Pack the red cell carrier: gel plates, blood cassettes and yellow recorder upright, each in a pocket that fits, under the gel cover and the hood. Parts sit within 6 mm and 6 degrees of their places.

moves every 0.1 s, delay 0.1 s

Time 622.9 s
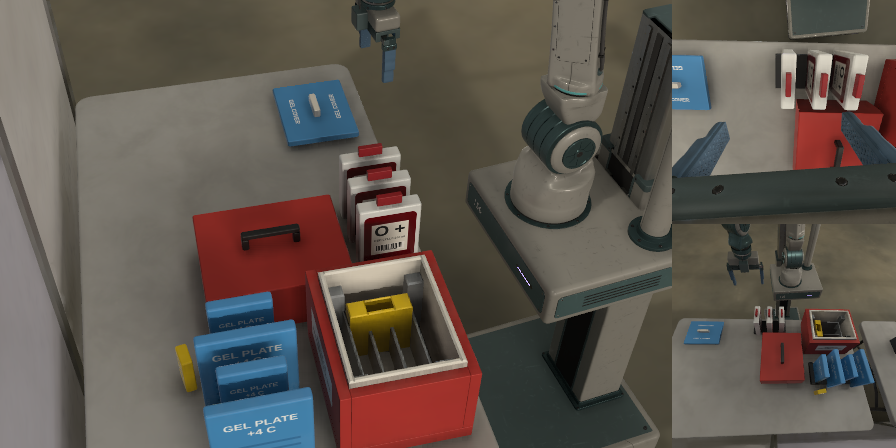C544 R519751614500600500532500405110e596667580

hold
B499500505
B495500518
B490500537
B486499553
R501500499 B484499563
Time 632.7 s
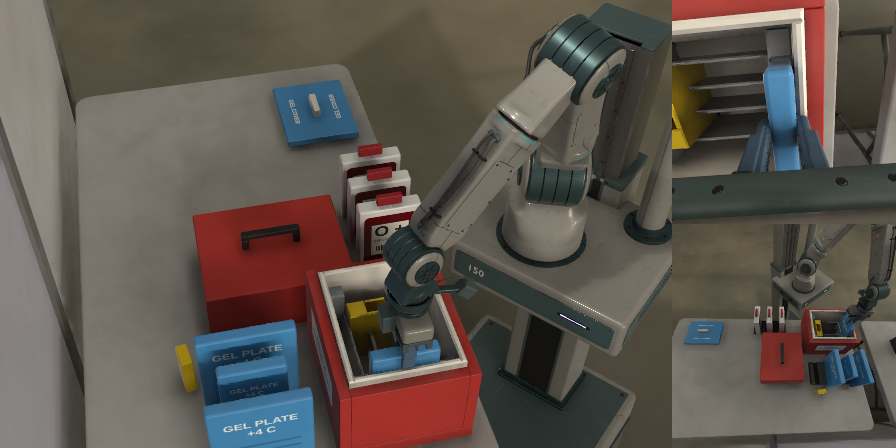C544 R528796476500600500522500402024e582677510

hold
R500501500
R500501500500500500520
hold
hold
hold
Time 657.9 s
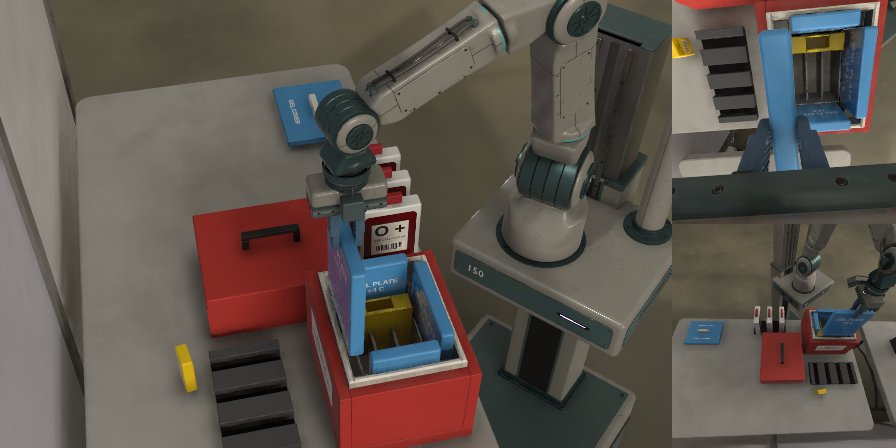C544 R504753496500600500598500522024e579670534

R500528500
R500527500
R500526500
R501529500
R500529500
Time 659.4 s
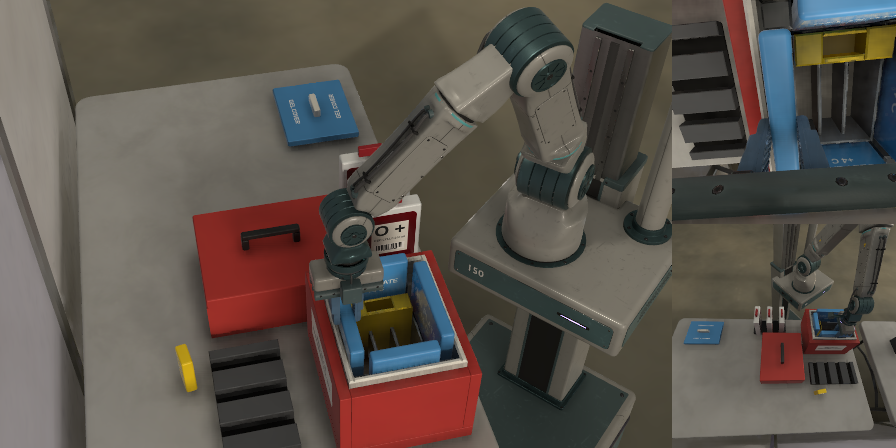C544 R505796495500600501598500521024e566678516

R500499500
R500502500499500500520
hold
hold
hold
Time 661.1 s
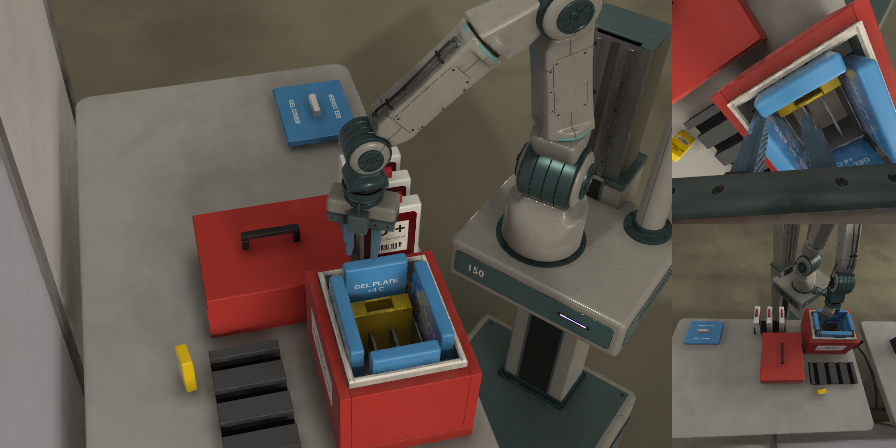C544 R512782522500600499595500470032e579669539

R515509554500531500500
R514510554500530500500
R515511554500530499500
R515511554501530499500
R514511553501530500500
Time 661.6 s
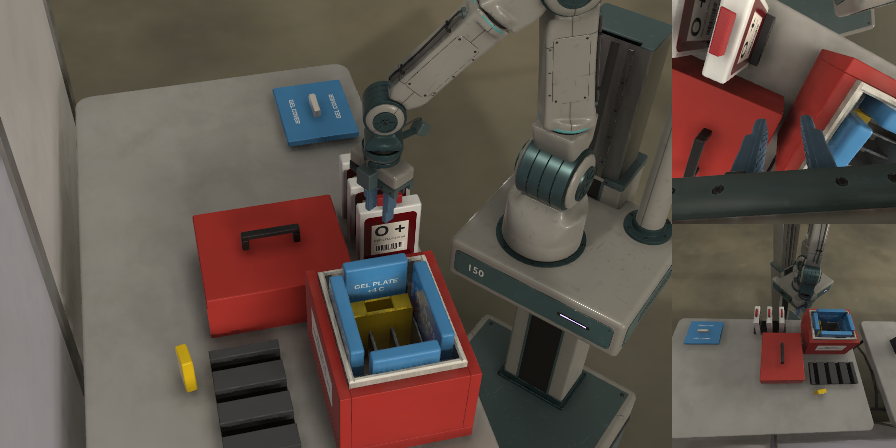C544 R520787551500600499563499423032e584668550

R513510550501528500500
R511508540501522500500
R507506527501515500500
R503503514500508500500
hold
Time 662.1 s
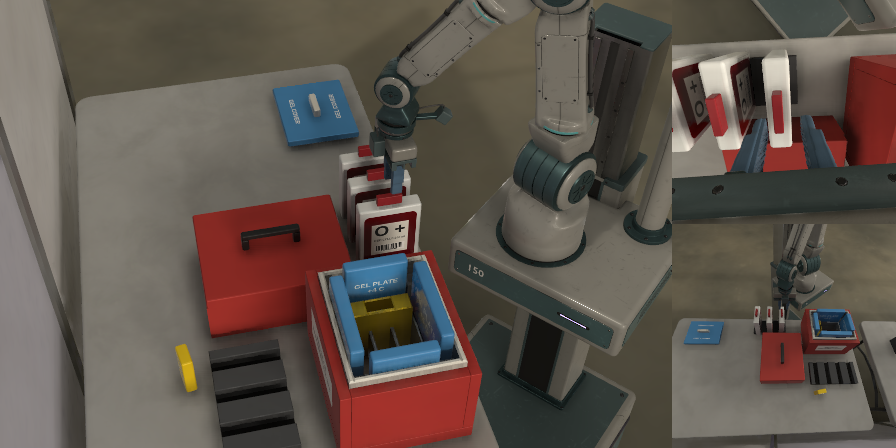C544 R527792573500600500523500403032e582668551

hold
hold
R496513498501499500500
R494525498e458509471
R495527498e459511476
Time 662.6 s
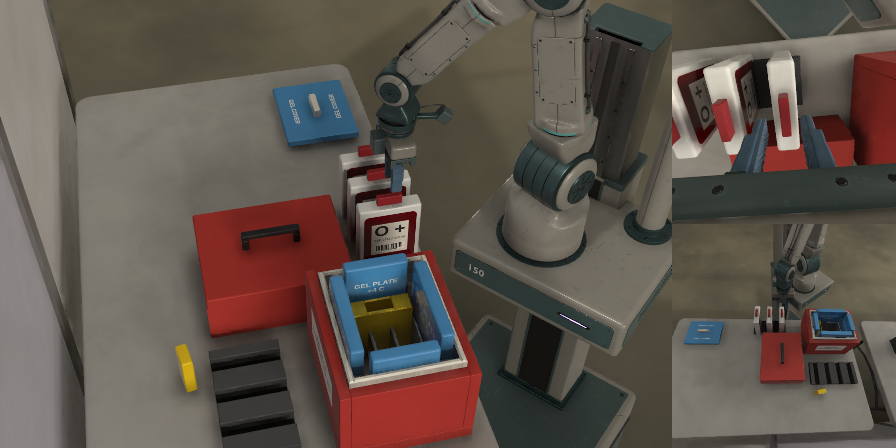C544 R527794574500600500521500402032e578669548

R499521500
R501512501
hold
hold
hold
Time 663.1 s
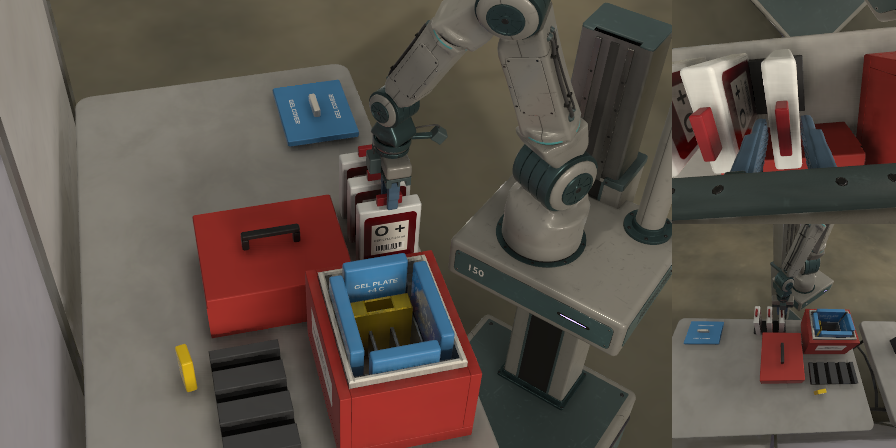C544 R526803574500600500522500402032e564672542

R500499501500499500468
hold
R500500500
hold
R500498500
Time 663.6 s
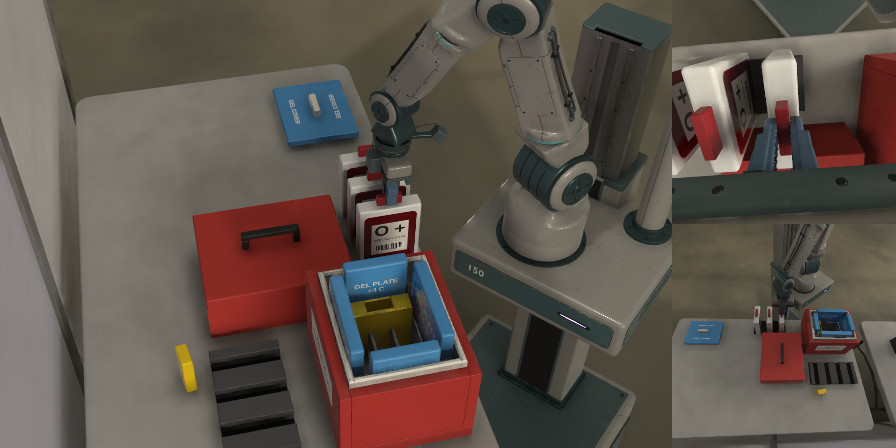C544 R526803574500600500522500403012e564672542

R500489500
R499476499
R500461498
R501453498499500500500
R501446499e570496566
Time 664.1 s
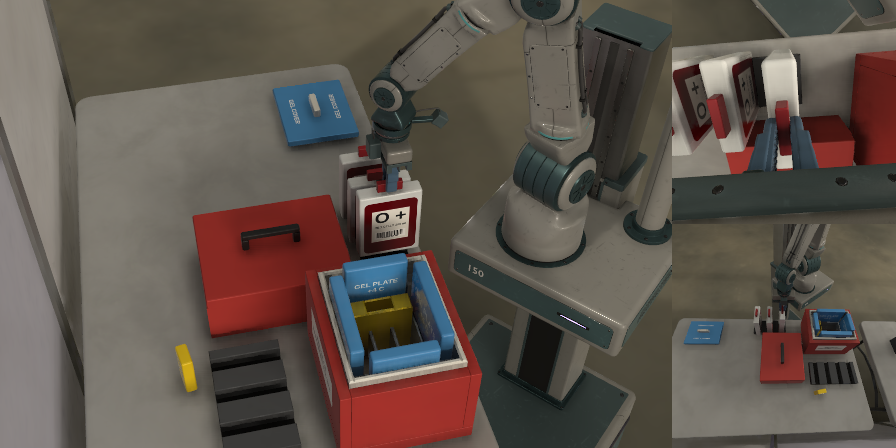C544 R526791573501600501523501403012e576669546

R500440498499499501500e565504561
R498437491499495502500e552508543
R497440480499489501500e535509528
R494448469500483500500e518507518
R493457459500478500500
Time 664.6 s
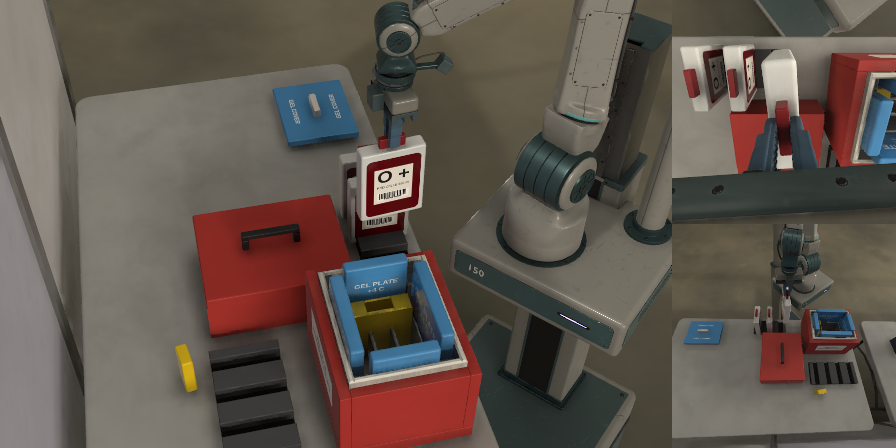C544 R525760568500600500533500406012e606670571

R492467451499473501500
R493474446499471501500
R493481444500470500500
R493488443500469500500
R492493443500468500500
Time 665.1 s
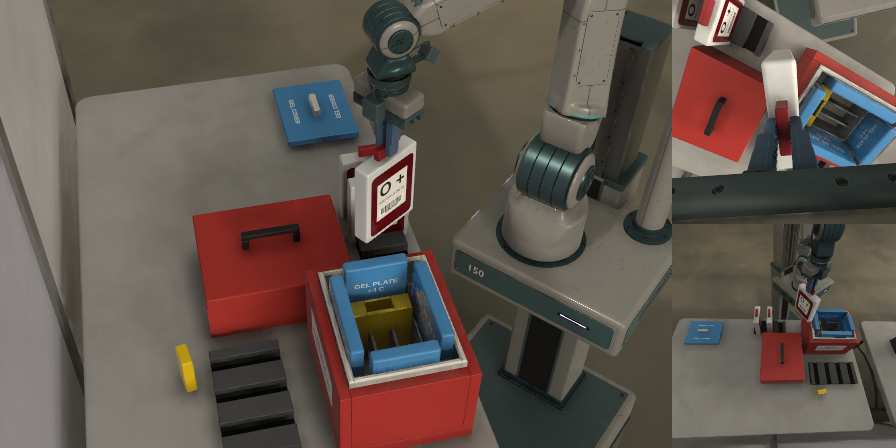C544 R520745538500600500579500439012e600669570

R492496443500468500500
R492499442499469501500
R493501442499469501500
R493502444500469500500
R493502446500470500500
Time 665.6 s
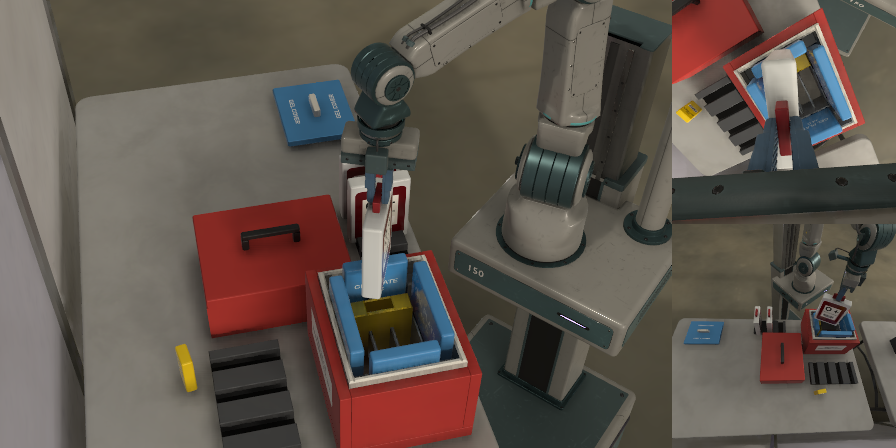C544 R516745508500600500600500493012e589667552

R493502455500475501500
R496501469500482501500
R498500484500490500500
hold
hold
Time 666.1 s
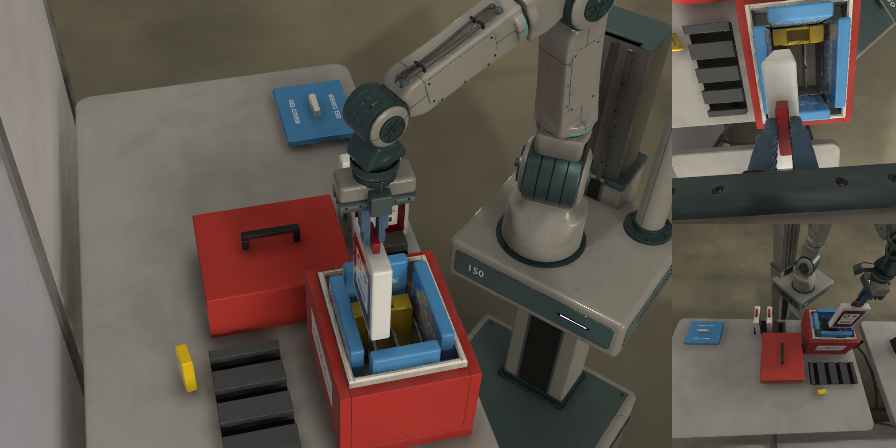C544 R514746493500600500598500522012e585668541

hold
hold
hold
R499510501
R499522502
R500529501
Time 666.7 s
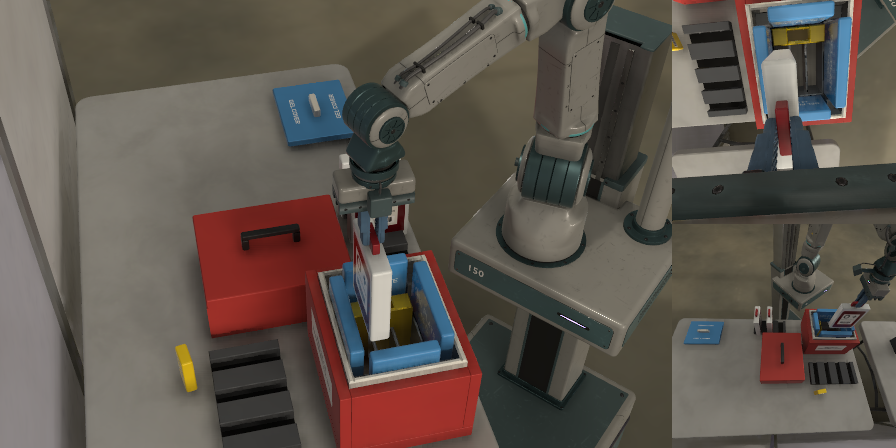C544 R514748493500600500598500522012e585668540

R500529500
R500530500
R500530500
R501530500
R501529500
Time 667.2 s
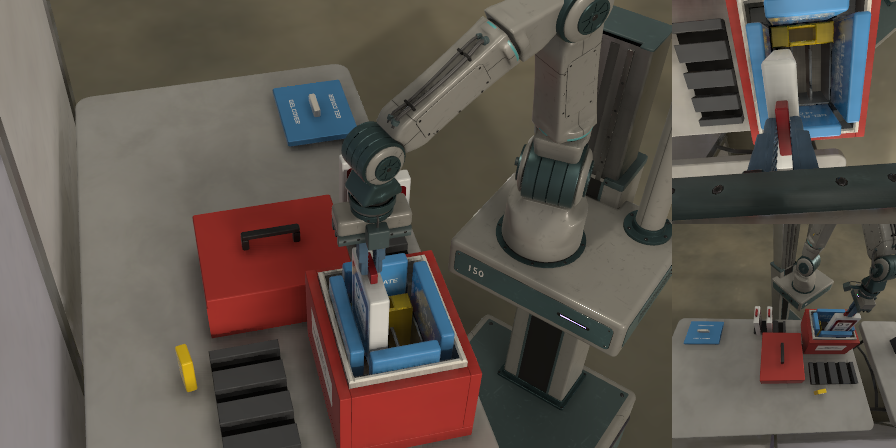C544 R514765493500600500598500522012e582669535

R500530501
R500530501
R500531500e492507478
R500533500
R501535500
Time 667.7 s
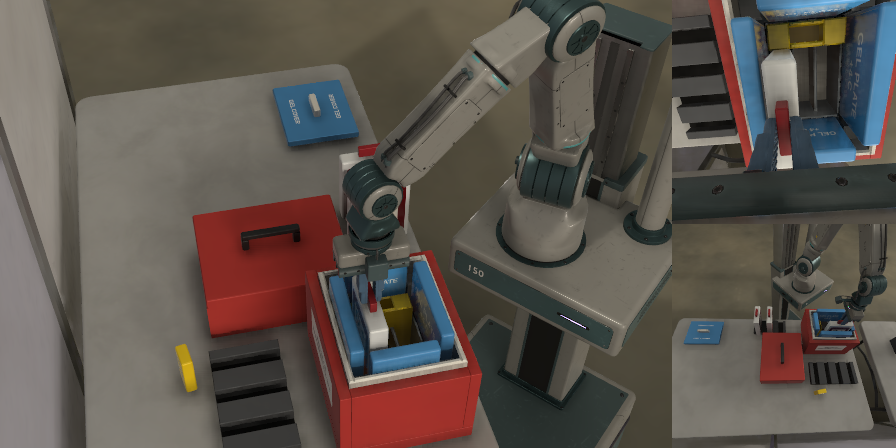C544 R514782493500600500598500522012e577672525

R500533500
R500524500
R500514500
R501505501
hold
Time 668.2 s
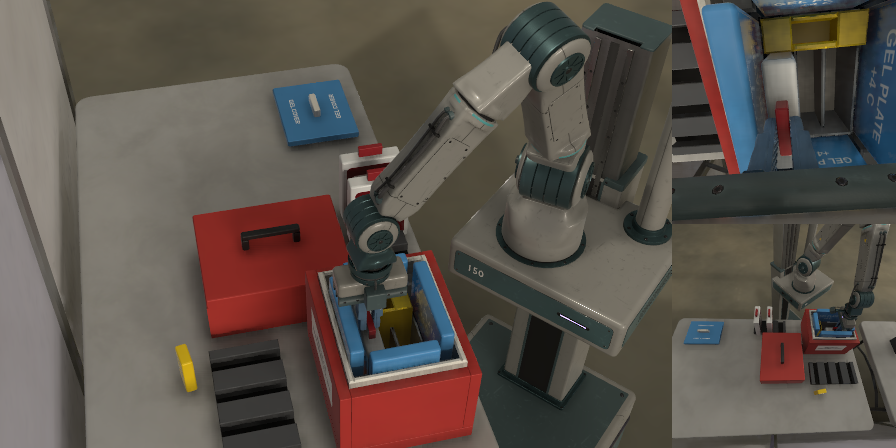C544 R514797493500600500598500522012e571677516

hold
R500501500
hold
hold
R501501500501500500510
R501501500501500500508
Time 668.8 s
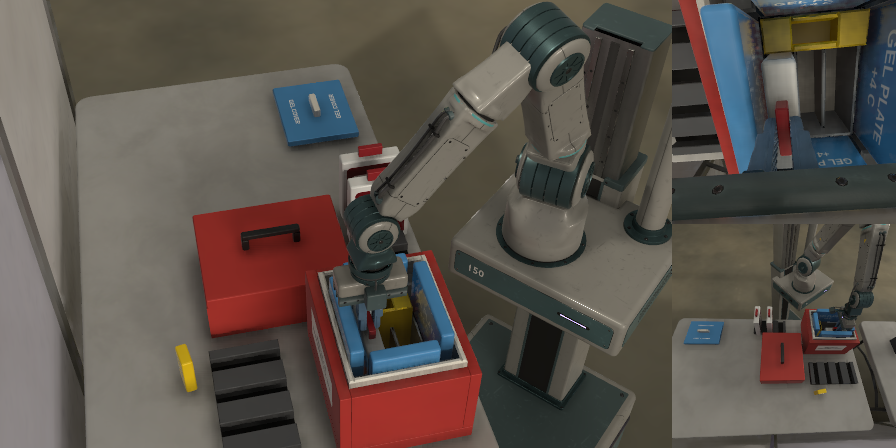C544 R514797493500600500598500522012e571677516

hold
hold
hold
hold
R500485500
R500470503500501500500
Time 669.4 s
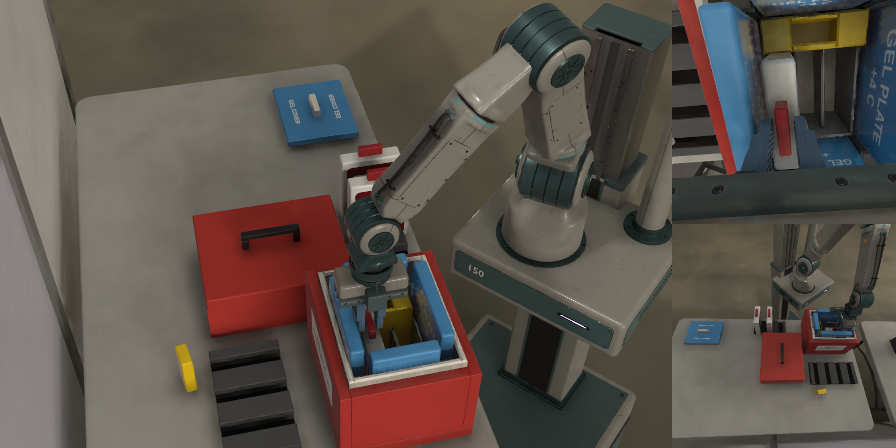C544 R514795493500600501598499522020e572676517

R500464516499507500500
R500469531500514500512
R501480549500522500500
R501491561500527500500
R501499567500530500500
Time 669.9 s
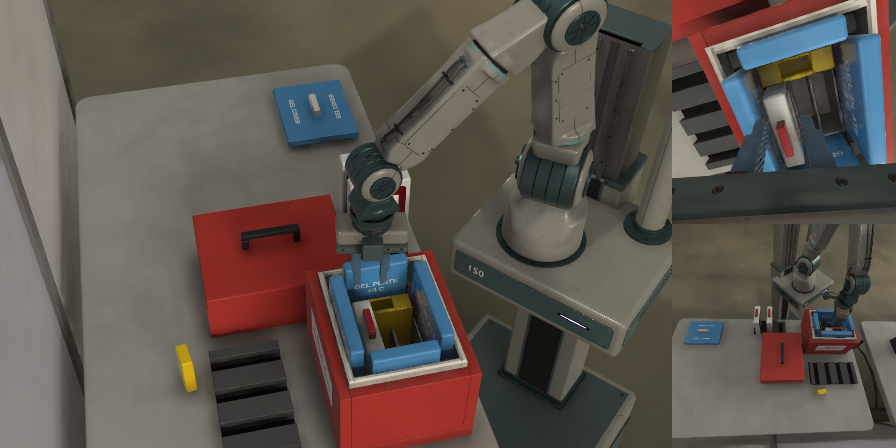C544 R515782509500600500600500497032e579670531

R501504567500530500500
R501507567501530500500
R502508567501530500500
R501509567501530500500
R502510567500530500500
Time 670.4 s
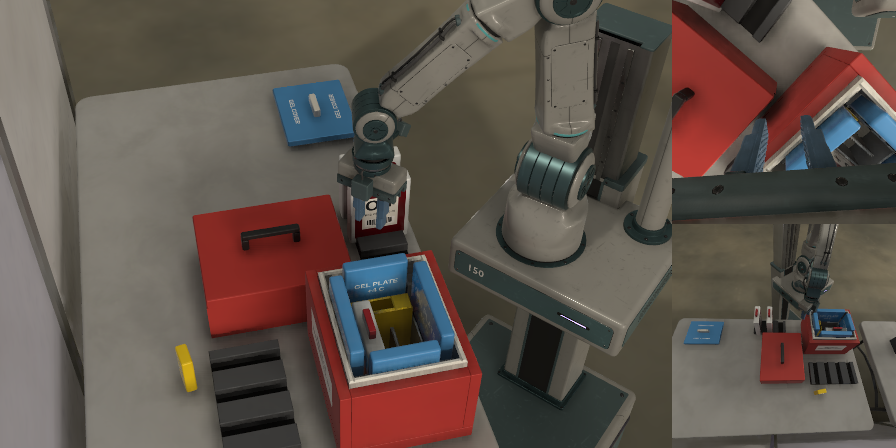C544 R516785545500600500583500444032e582668545

R505511567501530500500
R508511566501530500500e478505491
R509511565501529500500
R508511562501527500500
R507509551501522500500
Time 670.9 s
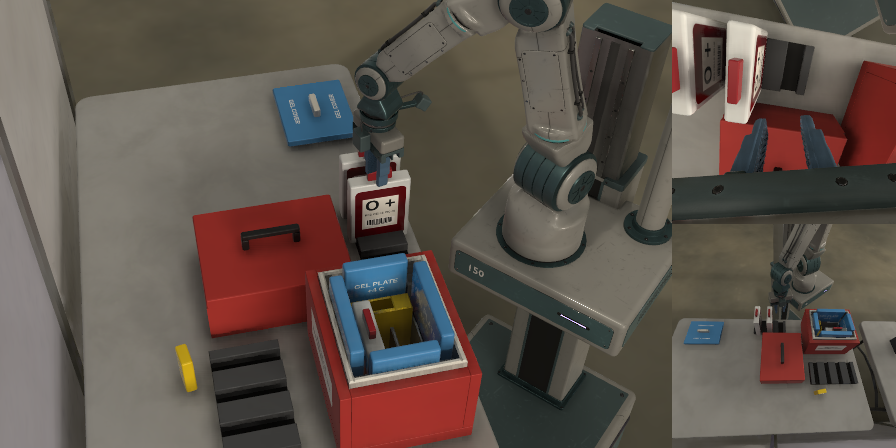C544 R520791579500600499541499409032e572670543

R505506536501516500500
R503503518501508500500
hold
hold
hold
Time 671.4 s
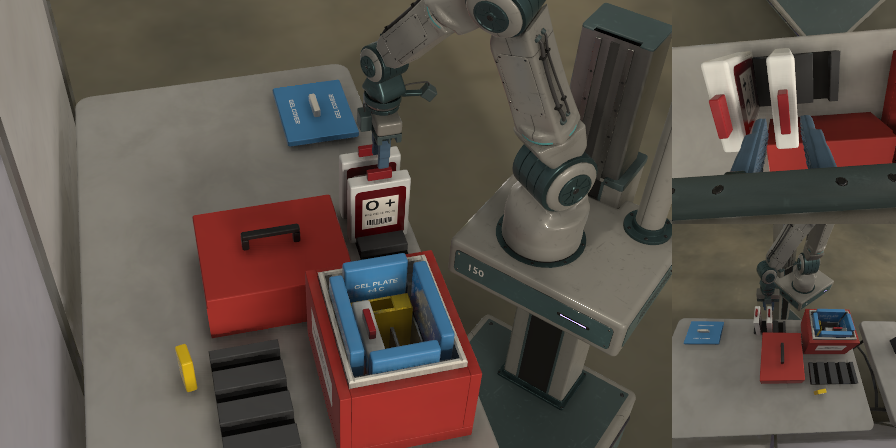C544 R522793592500600500522500403032e562673544

R499512500
R499523500
R500524500500501500500
R500518500
R501510500
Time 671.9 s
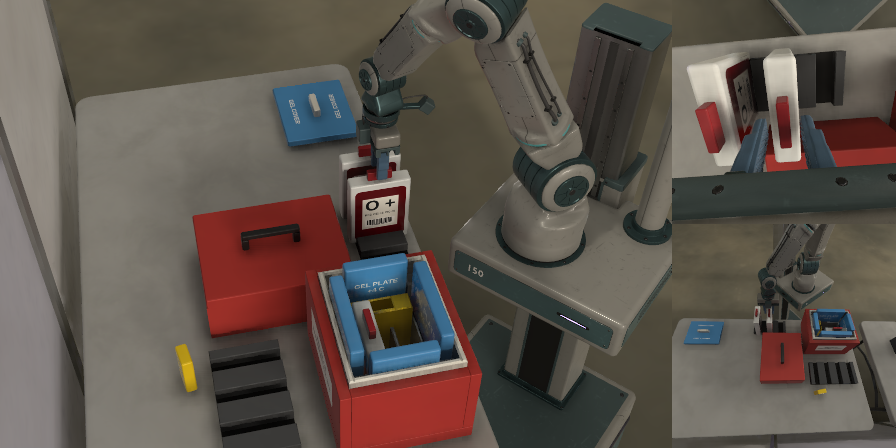C544 R521801592500600500522500402032e555676545

hold
hold
hold
R500500500500500500468
hold
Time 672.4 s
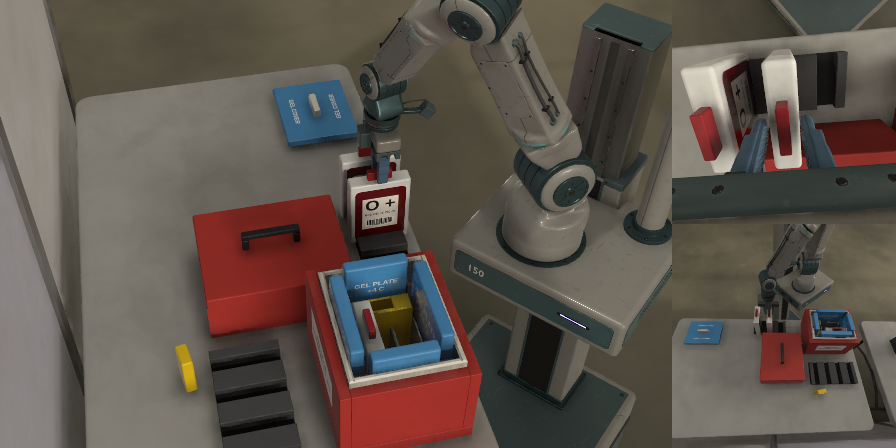C544 R521803592500600500522500402032e553677546

hold
hold
R500494500
R500483500
R499466500e529488494
R500451499e546483498
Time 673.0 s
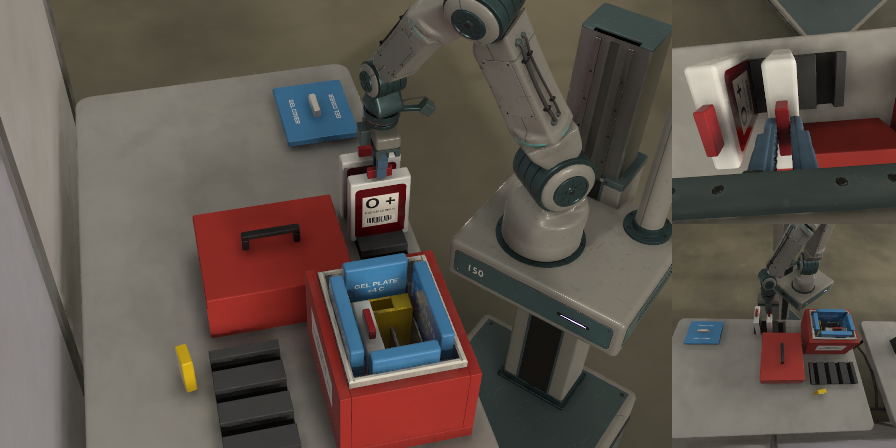C544 R521800592500600500522500402012e555676545

R500445497500499501500e557482509
R500449496499498501500e560484524
R499456495499498500500e562490546
R498457489499495500500e563497559
R496453476499489501500
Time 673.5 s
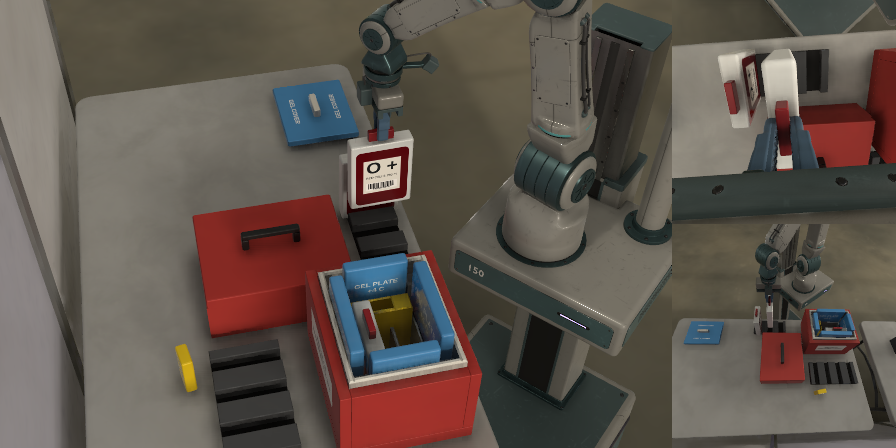C544 R521775591501600500524500403012e584668553

R494451463500483502500
R492458450500477501500
R491468442499474500500
R490476438499472500500
R493482436500471500500
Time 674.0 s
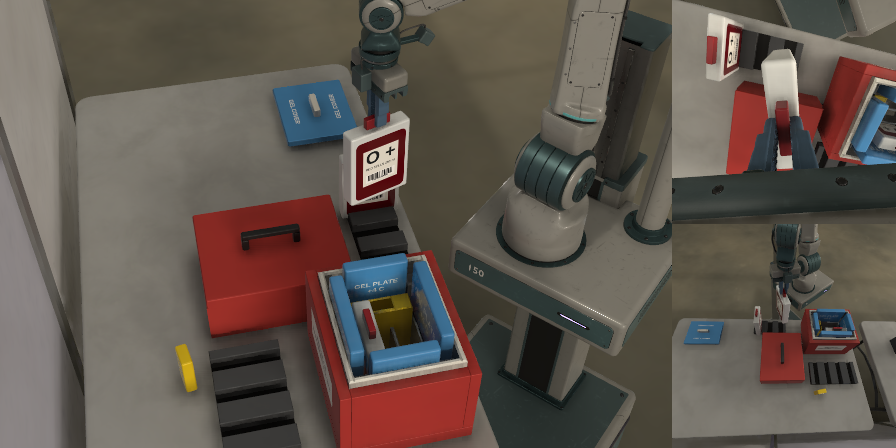C544 R518753570500600500555500416012e602669571

R497486434500470500500
R502490434499469500500
R507494434499469501500
R510496434499470500500
R512497434500470500500
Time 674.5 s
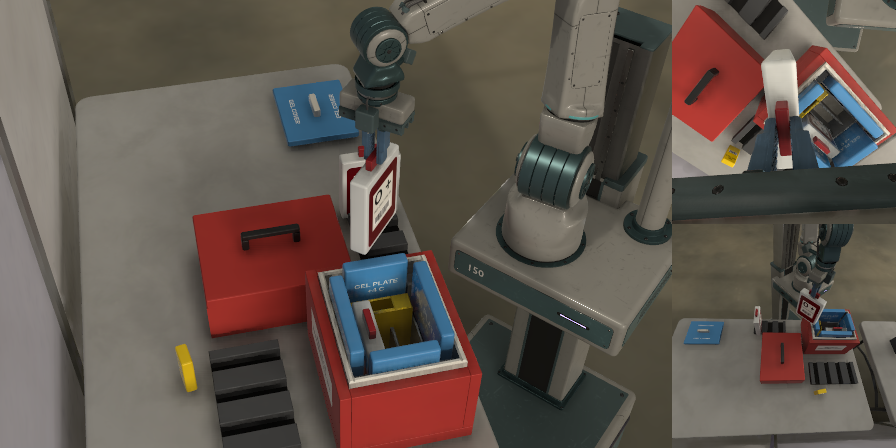C544 R517747536500600500591500457012e597669568

R511498434500469500500
R511499435500470500500
R510500443499474500500
R508500456499480500500
R505498473500487500500
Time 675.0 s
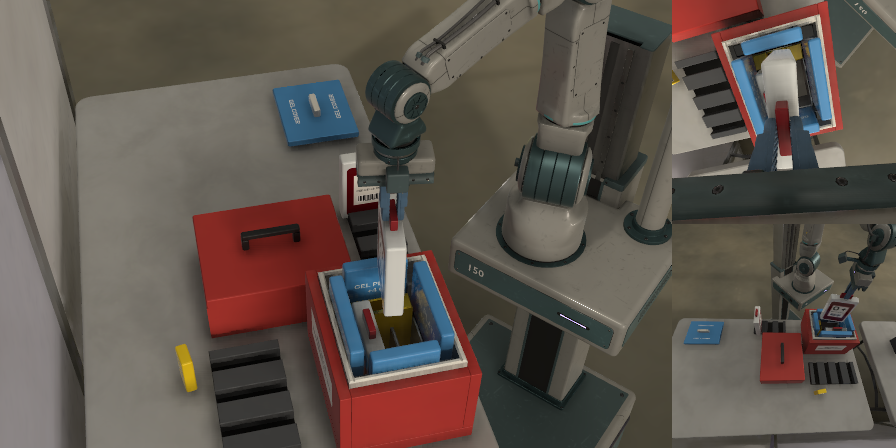C544 R522746502500600500600500510012e590667555

R502498489500494500500
R500499497
hold
hold
R500510501500500501500
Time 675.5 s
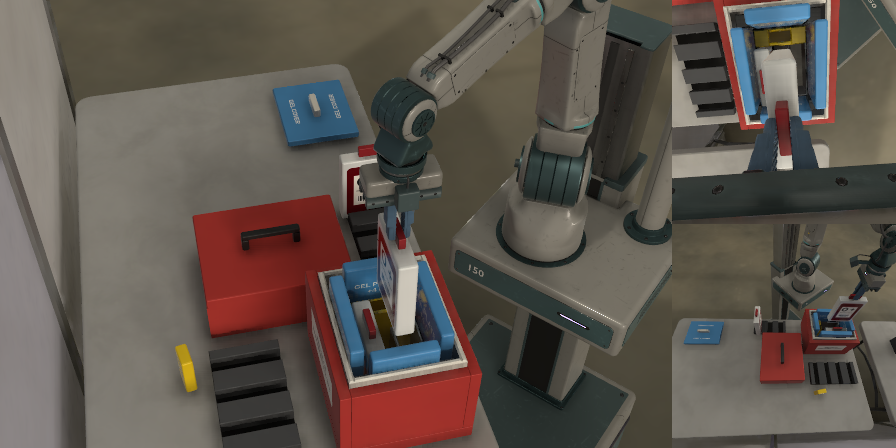C544 R524746495500600500598500522012e589667550

R499522502
R500528501
R500529500
R500530500
R500530501
